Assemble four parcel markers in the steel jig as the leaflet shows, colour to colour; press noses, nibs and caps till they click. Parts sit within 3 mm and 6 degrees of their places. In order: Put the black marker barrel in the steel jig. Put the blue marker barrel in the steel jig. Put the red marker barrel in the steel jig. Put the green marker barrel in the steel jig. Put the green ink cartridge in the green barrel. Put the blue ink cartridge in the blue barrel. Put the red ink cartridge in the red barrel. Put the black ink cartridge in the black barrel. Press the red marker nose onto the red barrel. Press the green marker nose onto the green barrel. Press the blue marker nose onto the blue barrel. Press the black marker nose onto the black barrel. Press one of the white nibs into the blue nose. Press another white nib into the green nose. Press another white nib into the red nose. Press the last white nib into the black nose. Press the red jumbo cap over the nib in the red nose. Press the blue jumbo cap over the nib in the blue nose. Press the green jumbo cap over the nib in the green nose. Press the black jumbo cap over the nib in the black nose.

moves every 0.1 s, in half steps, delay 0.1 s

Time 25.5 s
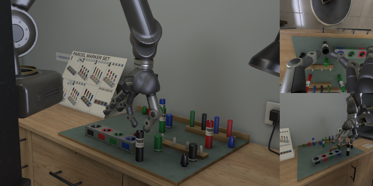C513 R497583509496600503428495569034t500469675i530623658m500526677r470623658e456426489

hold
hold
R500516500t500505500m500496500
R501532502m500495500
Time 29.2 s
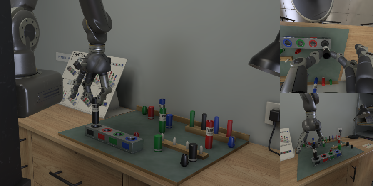C513 R456577563496600504427494568019t500478675i530598676m500520677r470598676e433427510

hold
R502508499
R503516496
R501518497
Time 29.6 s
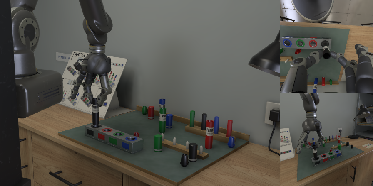C513 R456579563496600504427494568019t500478675i530598676m500520677r470598676e434428511

R500520500
R500526500
R502532499
R503530501
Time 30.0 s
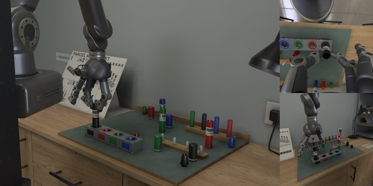C513 R456585563496600504427494568019t500478675i530598676m500520677r470598676e437430515

R500524500500500500500
R499514498
hold
hold
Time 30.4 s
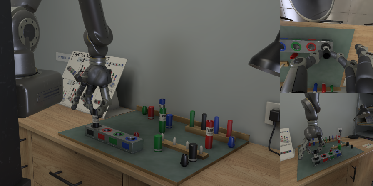C513 R456589562496600504427494568019t500478675i530598676m500520677r470598676e438433518

hold
Rt500509497m500485495
R501502502t500501500m500499500
R500500500t500498500m500501500
R500494500t500497500m500502500
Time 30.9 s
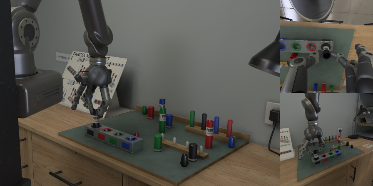C513 R456588563496600504427494568022t500477676i530598676m500522678r470598676e438432518

R498484501t500496500m500503500
R501470502t500492500i500508496m500508500r500508496
R513456507t500490500i500516491m500509500r500516491
R528452520500502500500t500492500i500516490r500516490
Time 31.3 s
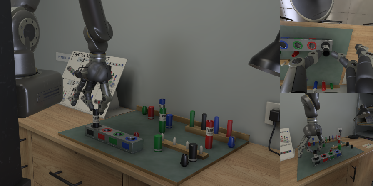C513 R456584563496600504427494568032t500472676i530601674m500527678r470601674e437431515

R550470537498506501500i500512492r500512492
R572490554498506501500i500506495r500506495
R580500561500506500500i500507494r500507494
R581502560500506500500i500505496r500505496
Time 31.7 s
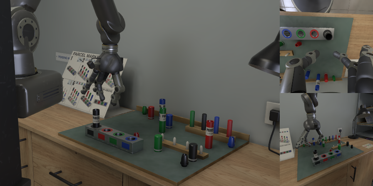C513 R469578572496600504430494571043t500466676i530614666m500532678r470614666e439431515

R581502558502506499500i500506495r500506495
R581504560502506499500
R581504560502506499500
R580504561502508499500i500505496r500505496
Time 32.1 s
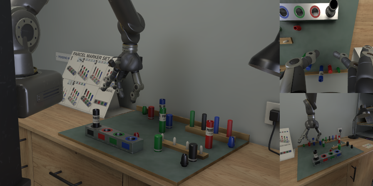C513 R487579586496600504433494574043t500466676i530615665m500532678r470615665e448440523

R580504561501508497500e529556539
R581504560501506497500i500505496r500505496e530560538
R580504561502506499500i500505496r500505496e538566535
R581502558502506499500i500505495r500505495
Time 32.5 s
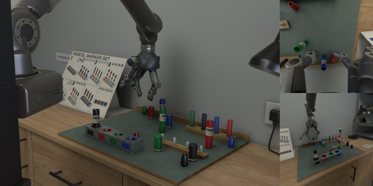C513 R505579599496600504437495578043t500466676i530620661m500532678r470620661e456453531

R573504555502506499500
R563506549i500504496r500504496
R544510534502502499500
R525510519
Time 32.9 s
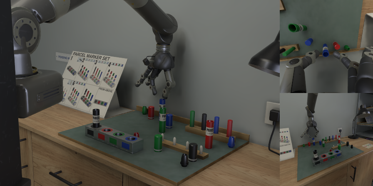C513 R520581610496600504440495580043t500466676i530620661m500532678r470620661e464470538

R511506508
R504502503
Ri500505496r500505496
hold
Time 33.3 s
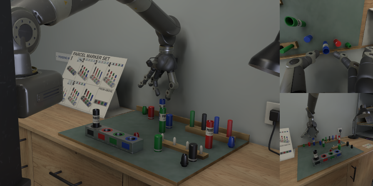C513 R523582612496600504440494580043t500466676i530621660m500532678r470621660e466475539

hold
Ri500501499r500501499
hold
hold
R499518503t500505500m500495500
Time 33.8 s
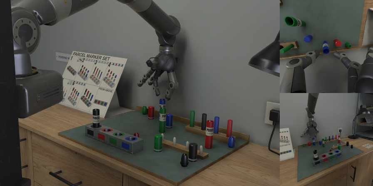C513 R523582612497600505440494580043t500466676i530625657m500532678r470625657e466475539

R497534504
R497536504t500505500m500495500
R498528501t500505500m500495500
R500514500t500505500m500495500
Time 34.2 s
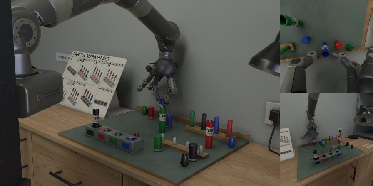C513 R522589613496600504440494580034t500470676i530625657m500527678r470625657e467478540

Rt500505500m500495500
Rt500505500m500495500
R499500498t500505500m500495500
Rt500501500m500499500
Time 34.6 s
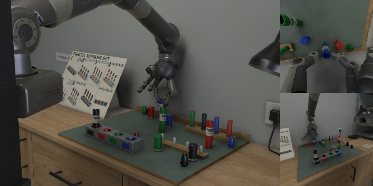C513 R522590613497600505440494580024t500475676i530625657m500522678r470625657e467479540

Rt500506498i500497502m500489496r500497502
Rt500513495i500494505m500479491r500494505
Rt500518492i500493506m500471486r500493506
R500498500i500492506m500473488r500492506
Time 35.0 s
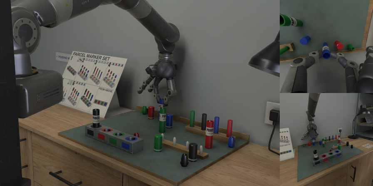C513 R522590613497600505440494580020t500476676i530621660m500520677r470621660e467479540

R497488495t500518493i500492506m500473488r500492506
R495476485i500492506r500492506
R484470459i500492505r500492505
R473472433i500492505r500492505
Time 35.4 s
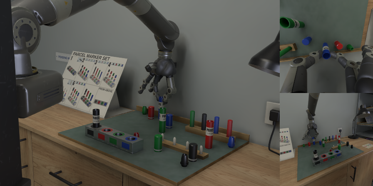C513 R521586610497600505440494580019t500477675i530612667m500520677r470612667e467476539

R468476418i500492505r500492505
R464482411i500492505r500492505
R463486409i500492505r500492505
R463486409
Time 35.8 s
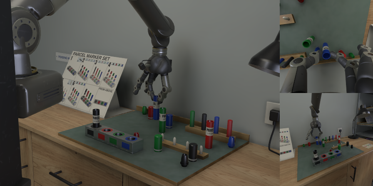C513 R514582592497600505440494580019t500477675i530602673m500520677r470602673e463457530

R464484406e474438457
R462484407e471444456
R463486409e476448452
R463486409e479452450
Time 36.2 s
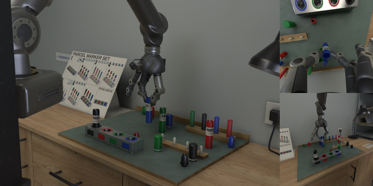C513 R504578568497600505440494580019t500477675i530598675m500520677r470598675e456439516

R465486408
R463486409
R463488409
R464490411
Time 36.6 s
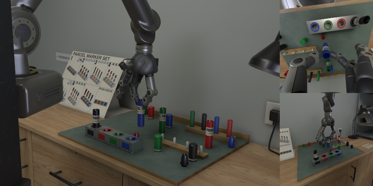C513 R497575550497600505440494580019t500477675i530598675m500520677r470598676e452431507

R469496415
R472504427
R481512454
R491516478
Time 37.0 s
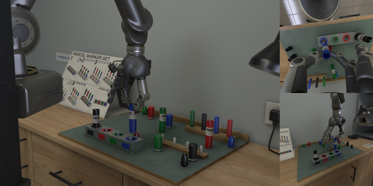C513 R490575533497600505440494580019t500477675i530598676m500520677r470598676e448425497

R496512493
R499506498
hold
R500500500
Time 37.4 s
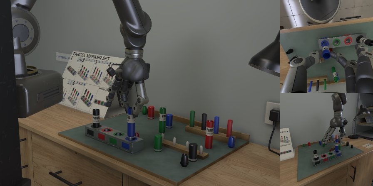C513 R490577531497600505440494580019t500477675i530598676m500520677r470598676e449425496

hold
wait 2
R502506499
R502514499
R502518499
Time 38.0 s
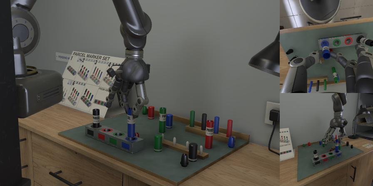C513 R490579531497600504440494580019t500477675i530598676m500520677r470598676e449426497

R500520500
R499526498
R500532500
R500532500
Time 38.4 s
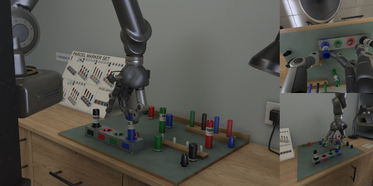C513 R490584531496600504440494580019t500477675i530598676m500520677r470598676e453428499

R500524500
R500512500
R500504500
hold
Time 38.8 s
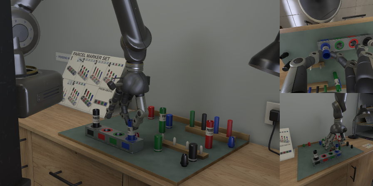C513 R490588531497600504440494580019t500477675i530598676m500520677r470598676e456431502

hold
Rt500514495m500479492
R500500500t500505499m500493498
Rt500499500m500501500
R500496500t500498500m500502500
